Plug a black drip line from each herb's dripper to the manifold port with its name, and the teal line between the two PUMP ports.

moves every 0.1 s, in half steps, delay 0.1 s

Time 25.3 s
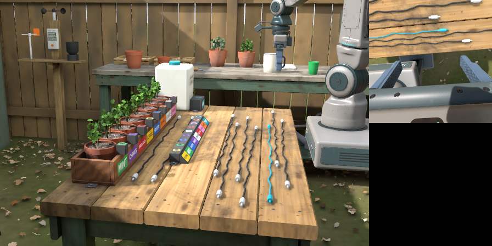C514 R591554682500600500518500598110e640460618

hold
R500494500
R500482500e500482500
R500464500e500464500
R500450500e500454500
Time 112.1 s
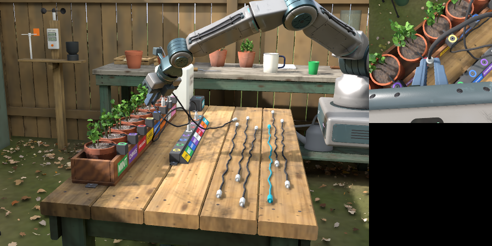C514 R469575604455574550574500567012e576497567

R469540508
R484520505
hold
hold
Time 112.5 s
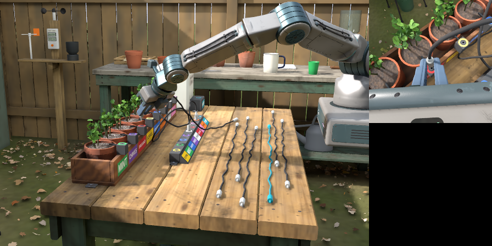C514 R463583605451571551572500569012e572507566

hold
hold
hold
R500500500
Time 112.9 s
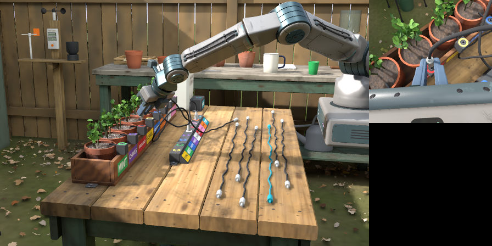C514 R463583605451571551572500569012e572507566

hold
R500504500
R502514499503500500500
R502524499504500502500
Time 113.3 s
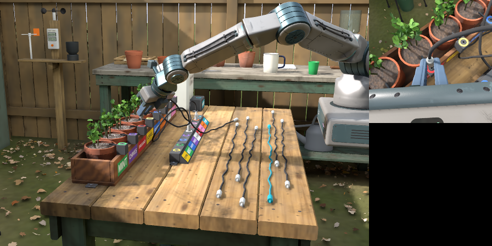C514 R463584605451570551572500569012e572508565

R502524499
R500520500
R500518500
R502522499499498498500
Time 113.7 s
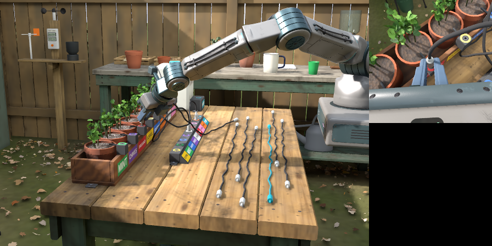C514 R463588605450569552572500569012e572511564

R502534499498498497500
R502542499496500495500
R503548498495500494500
R502552496494500492500
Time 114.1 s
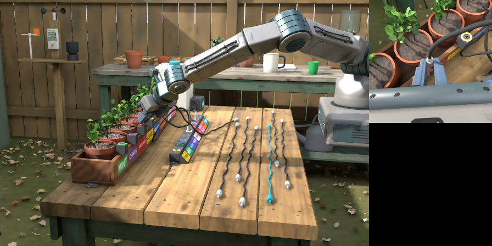C514 R463590605449569552572500570013e571514564

R502544496
R503542498
R502528499495502494500
R502514499498502497500
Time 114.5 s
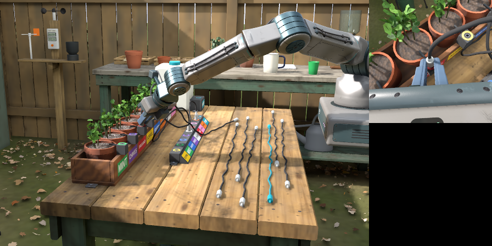C514 R463591605449569552572500570012e571514564

R500504500499500498500
R500496500500500500500
R500494500
hold
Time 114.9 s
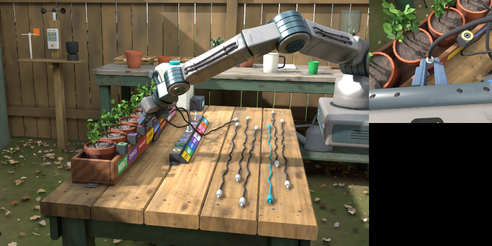C514 R463591605450569552572500570012e572513563

hold
R500498497500500500511
R500500497
R502502499
hold
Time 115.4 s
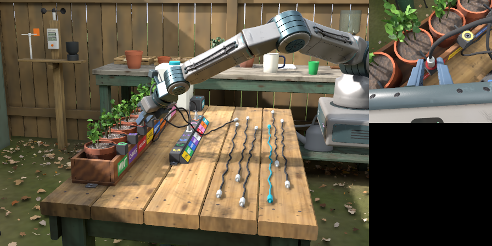C514 R463590605449569552572500570023e572513563

hold
hold
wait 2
R510486490
R523468481
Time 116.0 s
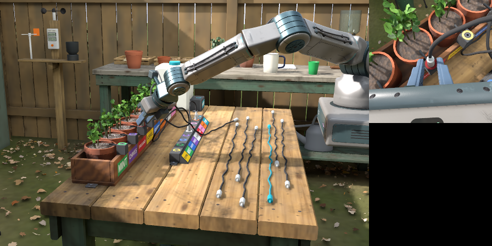C514 R464590605450569552572500570023e572513563

R536442478
R547428493500498500500
R552432526496488498500
R553450558494478495500
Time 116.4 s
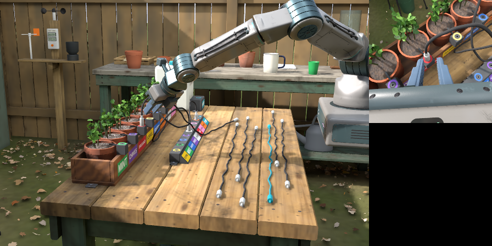C514 R473577603448569550569500572023e581498561

R551474572493470490500
R546492568493464488500
R542500561493462488500
R544502562492462486500
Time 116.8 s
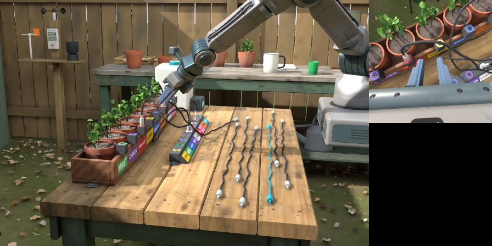C514 R482574617443575533550500587023e583477579

R544502562491464484500
R544500562492464483500
R542500561494466485500
R541500559495466484500e521468649
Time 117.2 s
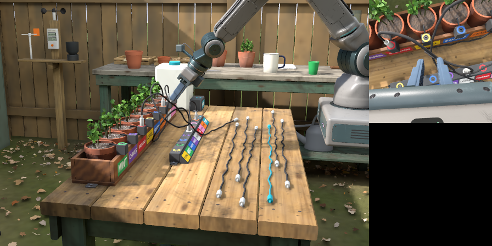C514 R491574630445582515526500597023e585464611

R542500561496466481500e525480638
R545500564496466481500e529490630
R546500565497464480500
R547500567499464478500
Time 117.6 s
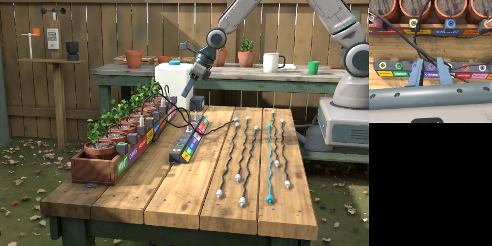C514 R500573642454589501502500600023e591461637

R547500567501466477500
R548500569502468476500
R548500569504468475500
R548502569504468475500
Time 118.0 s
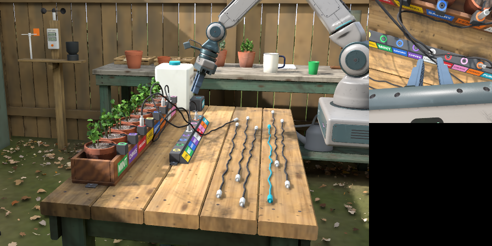C514 R510573656470595494478499597023e596463652

R548502569507470475500
R548500571508470474500
R547498570511472474500
R547500570513472473500
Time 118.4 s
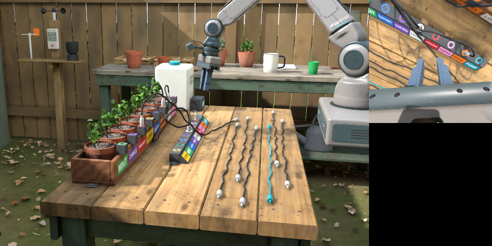C514 R520573671489599495457500590023e597465658

R548498569515472474500
R548498569517474472500
R547502570518474474500
R547508570518476474500
